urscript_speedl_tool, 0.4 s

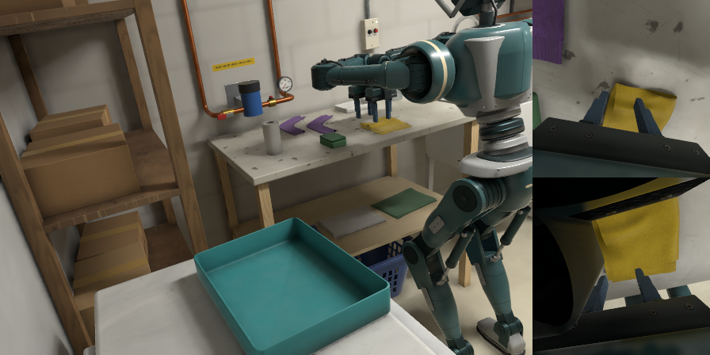R 388 453 1566, 0 100 -1, 93 0 37, 49. L 340 454 1659, 0 100 1, 93 0 37, 46. Base. Camera 1390, -5 38 92, 99 14 0

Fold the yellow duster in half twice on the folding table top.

speedl(in_tool([-0.003, -0.036, -0.010, 0.00, 0.00, 0.00]), a=5) # right
rq_move(142) # right
speedl(in_tool([-0.002, -0.020, -0.008, 0.00, 0.00, 0.00]), a=5) # left
rq_move(140) # left
set_base([0.000, 0.000, 0.000])
